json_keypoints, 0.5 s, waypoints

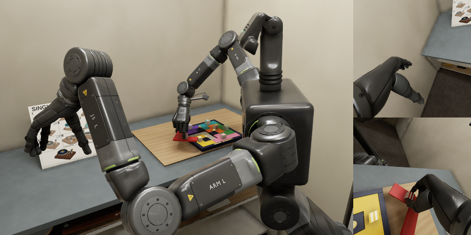R 335 -368 98, 1 0 -100, 9 100 0, 8, tips 16 30 124, 16 62 125, 7 44 64, -10 41 57, -22 42 52. L 514 312 381, 0 0 -100, -100 0 0, 96, tips 15 12 123, 21 -106 124, 4 -106 125, -13 -107 122, -28 -104 102. Base. Camera 145 824 680, 17 -91 -38, -98 -17 -4
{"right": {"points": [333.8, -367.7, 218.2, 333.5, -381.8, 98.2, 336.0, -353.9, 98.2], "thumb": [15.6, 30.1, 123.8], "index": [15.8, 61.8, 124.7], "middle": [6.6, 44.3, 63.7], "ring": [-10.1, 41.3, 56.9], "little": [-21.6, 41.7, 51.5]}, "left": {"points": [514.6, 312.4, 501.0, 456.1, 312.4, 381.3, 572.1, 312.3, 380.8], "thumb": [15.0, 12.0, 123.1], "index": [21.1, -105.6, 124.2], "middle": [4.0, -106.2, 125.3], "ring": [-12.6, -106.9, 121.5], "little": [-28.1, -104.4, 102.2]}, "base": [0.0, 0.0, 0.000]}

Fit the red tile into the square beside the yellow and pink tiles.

{"right": {"points": [318.3, -421.8, 217.9, 310.5, -430.4, 98.1, 326.6, -418.6, 97.8], "thumb": [17.3, 43.0, 119.8], "index": [17.4, 50.6, 121.0], "middle": [6.6, 44.7, 63.0], "ring": [-10.6, 41.7, 56.5], "little": [-21.0, 41.1, 52.0]}, "left": {"points": [514.7, 312.7, 500.9, 456.1, 312.8, 381.2, 572.1, 312.8, 380.6]}, "base": [-0.1, -0.1, 0.000]}
